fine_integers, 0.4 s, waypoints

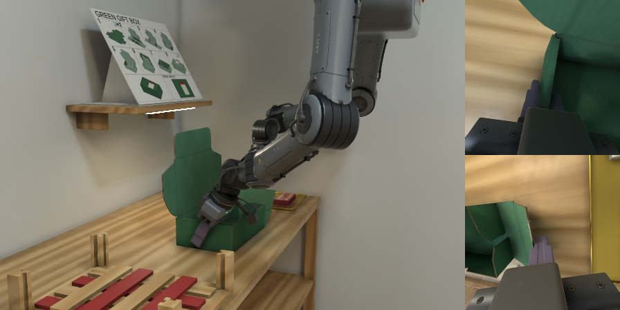R 395 -249 874, 8 33 -94, 5 -94 -33, 0. L 396 122 826, 50 1 -87, 1 -100 -1, 13. Base. Camera -161 1187 1241, 40 -90 -16, -92 -40 1
39542,-24925,87373,-28000,-515,-1178,0,39614,12197,82628,-30265,-177,-8092,1306,0,0,0

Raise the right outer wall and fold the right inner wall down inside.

39165,-20530,91429,-29188,-441,-1201,44,39564,12083,82147,-30434,-306,-7984,649,-22,1,-2
